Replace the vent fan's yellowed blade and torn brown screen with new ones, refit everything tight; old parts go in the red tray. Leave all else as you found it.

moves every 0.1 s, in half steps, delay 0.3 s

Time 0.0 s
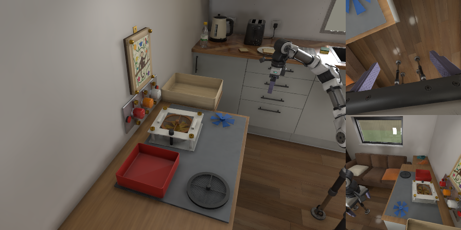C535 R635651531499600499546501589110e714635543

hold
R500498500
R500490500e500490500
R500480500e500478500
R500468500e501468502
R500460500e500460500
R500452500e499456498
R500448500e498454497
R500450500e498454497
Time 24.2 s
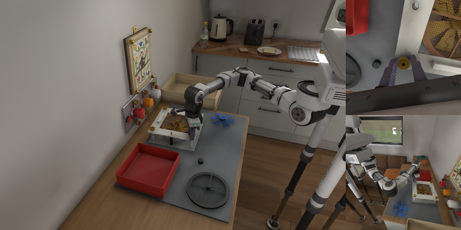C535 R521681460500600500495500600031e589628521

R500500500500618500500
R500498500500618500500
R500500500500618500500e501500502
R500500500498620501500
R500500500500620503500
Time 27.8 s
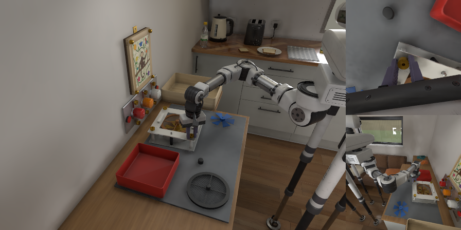C535 R522681460500600500408500461023e590619521

R497498500500380500500
R497498500502380499500
R497498500502380499500
R497498500500380500500
R497498500500380500500
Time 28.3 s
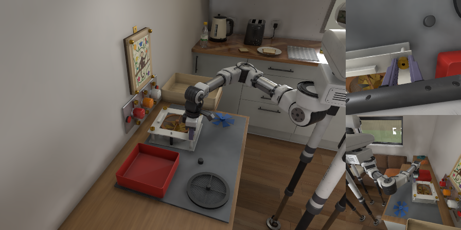C535 R522681460500600500489500401022e590623521

R497498500500380500500
R497498500500380500500
R499498498502380499500e497512500
R499498498502380499500
R499498498500380500500
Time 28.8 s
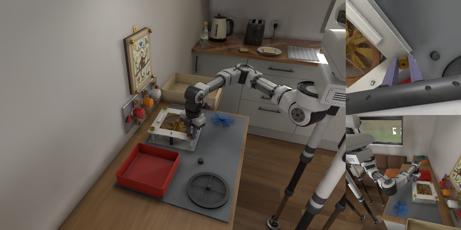C535 R522681460500600500582500442022e589625521

R499498498499380498500
R499498498500382497500
R499498498502382499500
R499498498502382499500
R499498498502380499500
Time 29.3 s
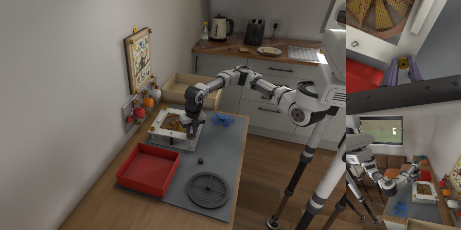C535 R522681460500600500590500544022e589627521

R499498498502380499500
R500498500502382499500
R500498500502408499500e496510498
R500498500502452499500
hold
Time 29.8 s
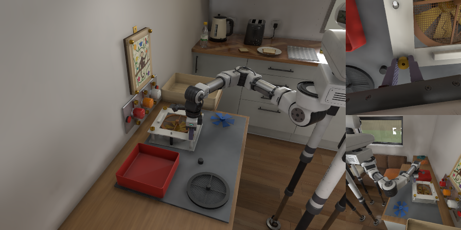C535 R522681460499600500505500600022e589628521

R500498500502498499500
hold
hold
R500498500502500499510
R500498500502500499508
hold
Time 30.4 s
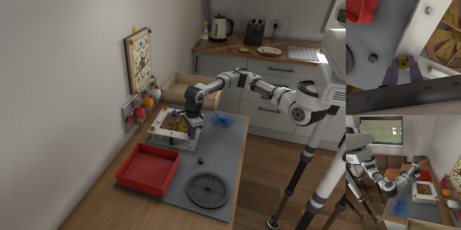C535 R522681460500600500463500593022e589630521

hold
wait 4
R500500500500526500500
R500502500500570500500
R500500500500604500500
R500500500501616502500
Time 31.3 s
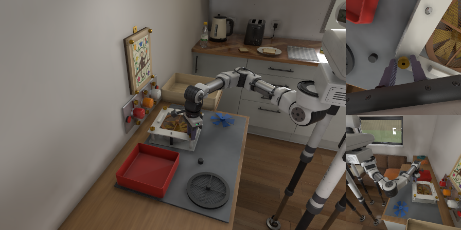C535 R522680460500600500463500593030e588629521

R500500500500618503500
R500500500498618501500
R500500500498618501500e499498498
R500500500500618500500
R500500500500618500500
